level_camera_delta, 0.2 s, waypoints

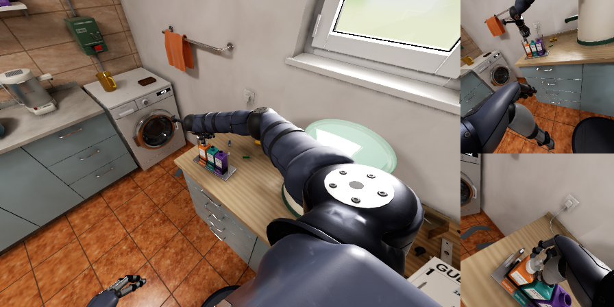R -134 619 665, -6 100 3, 40 -1 92, 9, tips 3 30 125, 28 63 125, 7 43 71, -9 40 63, -21 40 57. L -262 629 18, 33 94 7, -7 10 -99, 96, tips 15 12 123, 21 -106 124, 4 -106 125, -13 -107 122, -28 -104 102. Base. Head -44 47. Camera 776, 0 73 68, 100 0 0

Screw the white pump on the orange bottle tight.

R500500500500500500491t513511497i492490496m500500499r500500500l500500500 L500500500 B500500500
